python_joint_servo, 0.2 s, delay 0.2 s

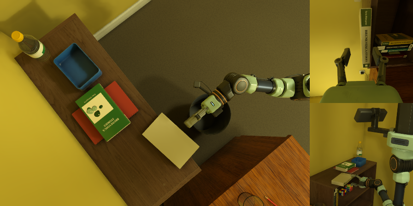R joints 40 -9 120 63 -48 -147, 444 -174 33, 100 3 -7, -7 0 -100, 62. Torso joints 216. Base. Camera 568 -234 1058, -7 -8 -99, -78 63 1
arm.servo_j([0.703, -0.152, 2.097, 1.106, -0.841, -2.558])
arm.gripper.move(0.062)
torso.move(0.216)
base.move(0.000, 0.000, 0.000)

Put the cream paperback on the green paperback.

arm.servo_j([0.703, -0.174, 2.007, 1.284, -0.766, -2.758])
